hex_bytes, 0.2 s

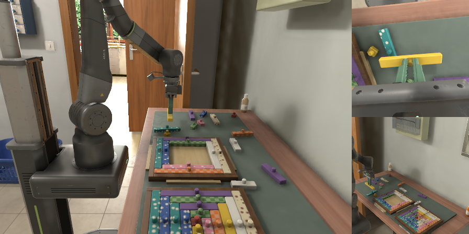R -13 335 947, 0 100 -1, -4 1 100, 10. Base. Camera 427, 1 36 93, 100 -4 0

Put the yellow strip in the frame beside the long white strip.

7145D8806810801800ED1800800800
